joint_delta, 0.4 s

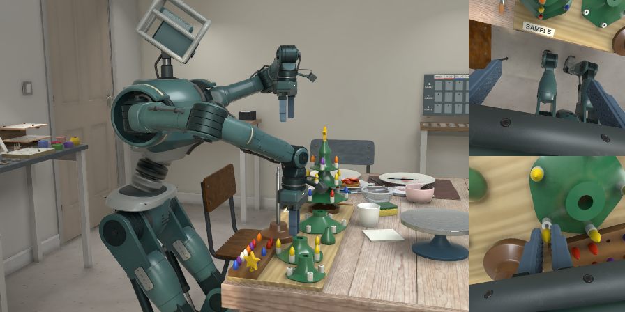R joints 94 34 -115 93 -88 67 -117, 480 -161 68, 0 0 -100, -8 -100 0, 12. L joints 111 54 -82 115 113 -107 65, 369 219 345, 0 -1 -100, 1 -100 1, 110. Torso joints 370. Base. Camera 787 -1558 535, -32 93 -18, 95 32 -2

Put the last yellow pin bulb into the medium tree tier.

R488496497493492491501496
